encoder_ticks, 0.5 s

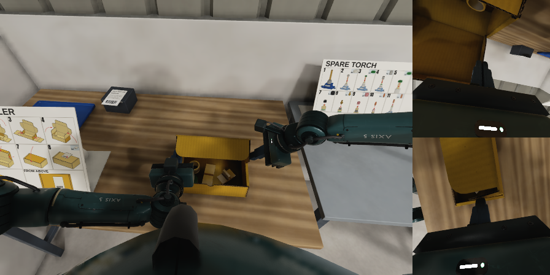R joints 83 58 -113 109 -106 33 -29, 461 -191 149, 31 41 -86, 95 -15 27, 0. L joints 54 26 -105 105 -26 -78 108, 489 39 151, 95 -12 -30, 11 99 -5, 2. Torso joints 498. Base. Head -6 48. Camera 107 -8 644, 67 -7 -74, -10 -99 0
2991,2712,761,3287,842,2424,1719,0,2662,2340,852,3238,1748,1157,3279,2,498,0,0,2048,1980,2593

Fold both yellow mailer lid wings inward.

3053,2611,802,3141,1071,2568,1597,0,2648,2336,841,3221,1712,1156,3305,0,497,0,0,2048,1980,2593
